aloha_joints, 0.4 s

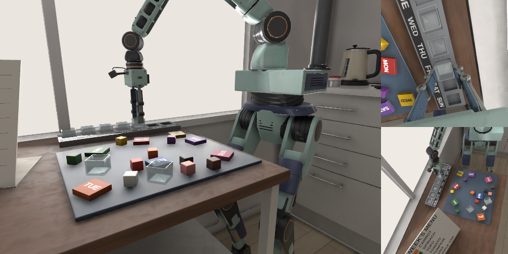R joints 38 46 -5 100 6 35 -35, 411 -334 64, 0 0 -100, -19 -98 0, 43. Torso joints 371. Base. Camera 868 475 235, -66 -72 -23, -74 68 0
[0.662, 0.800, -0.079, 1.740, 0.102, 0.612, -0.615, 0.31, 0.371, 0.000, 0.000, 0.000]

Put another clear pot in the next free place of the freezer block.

[0.664, 0.825, -0.076, 1.736, 0.104, 0.589, -0.617, 0.24, 0.371, 0.000, 0.000, 0.000]
